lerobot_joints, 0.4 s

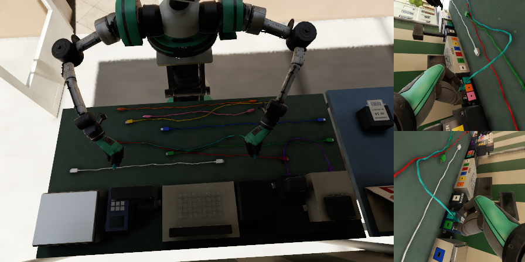R joints 35 74 -39 102 91 -36 -76, 553 -330 122, 61 -17 -77, 26 97 -1, 2, tips 15 34 125, 16 58 126, 6 44 64, -10 42 57, -22 41 52. L joints 67 75 -76 105 88 -29 -65, 555 279 125, 62 15 -77, -23 97 0, 1, tips 15 -36 124, 16 -60 127, 7 -44 65, -10 -43 58, -22 -42 52. Torso joints 288. Base. Camera 823 27 1099, -37 1 -93, 7 100 -2
{"right_j1.pos": 35.4, "right_j2.pos": 73.5, "right_j3.pos": -39.2, "right_j4.pos": 102.0, "right_j5.pos": 90.9, "right_j6.pos": -36.1, "right_j7.pos": -75.5, "right_grip.pos": 2, "right_thumb_x.pos": 14.8, "right_thumb_y.pos": 34.0, "right_thumb_z.pos": 124.5, "right_index_x.pos": 16.4, "right_index_y.pos": 57.6, "right_index_z.pos": 126.0, "right_middle_x.pos": 6.4, "right_middle_y.pos": 44.4, "right_middle_z.pos": 64.3, "right_ring_x.pos": -9.9, "right_ring_y.pos": 42.3, "right_ring_z.pos": 57.4, "right_little_x.pos": -21.6, "right_little_y.pos": 40.9, "right_little_z.pos": 52.0, "left_j1.pos": 67.1, "left_j2.pos": 74.6, "left_j3.pos": -75.7, "left_j4.pos": 105.5, "left_j5.pos": 88.5, "left_j6.pos": -28.6, "left_j7.pos": -64.9, "left_grip.pos": 1, "left_thumb_x.pos": 15.4, "left_thumb_y.pos": -35.6, "left_thumb_z.pos": 124.4, "left_index_x.pos": 15.7, "left_index_y.pos": -59.5, "left_index_z.pos": 126.6, "left_middle_x.pos": 6.7, "left_middle_y.pos": -44.0, "left_middle_z.pos": 65.3, "left_ring_x.pos": -9.9, "left_ring_y.pos": -42.5, "left_ring_z.pos": 58.1, "left_little_x.pos": -21.7, "left_little_y.pos": -41.5, "left_little_z.pos": 52.1, "t1.pos": 288.1, "forward.pos": 0.0, "left.pos": 0.0, "turn_left.pos": 0.0}

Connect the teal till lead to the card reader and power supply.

{"right_j1.pos": 40.7, "right_j2.pos": 59.5, "right_j3.pos": -38.7, "right_j4.pos": 87.1, "right_j5.pos": 101.4, "right_j6.pos": -49.3, "right_j7.pos": -102.1, "right_grip.pos": 0, "right_thumb_x.pos": 15.8, "right_thumb_y.pos": 43.8, "right_thumb_z.pos": 121.5, "right_index_x.pos": 16.9, "right_index_y.pos": 47.5, "right_index_z.pos": 122.5, "right_middle_x.pos": 6.4, "right_middle_y.pos": 45.1, "right_middle_z.pos": 62.9, "right_ring_x.pos": -9.9, "right_ring_y.pos": 42.3, "right_ring_z.pos": 56.4, "right_little_x.pos": -21.4, "right_little_y.pos": 41.9, "right_little_z.pos": 51.5, "left_j1.pos": 66.1, "left_j2.pos": 61.7, "left_j3.pos": -73.8, "left_j4.pos": 91.7, "left_j5.pos": 107.3, "left_j6.pos": -35.6, "left_j7.pos": -93.7, "left_grip.pos": 0, "left_thumb_x.pos": 16.0, "left_thumb_y.pos": -45.3, "left_thumb_z.pos": 121.1, "left_index_x.pos": 16.7, "left_index_y.pos": -50.5, "left_index_z.pos": 123.6, "left_middle_x.pos": 6.7, "left_middle_y.pos": -44.1, "left_middle_z.pos": 64.3, "left_ring_x.pos": -9.9, "left_ring_y.pos": -42.5, "left_ring_z.pos": 57.1, "left_little_x.pos": -21.4, "left_little_y.pos": -41.5, "left_little_z.pos": 52.1, "t1.pos": 288.5, "forward.pos": 0.1, "left.pos": -0.1, "turn_left.pos": 0.0}
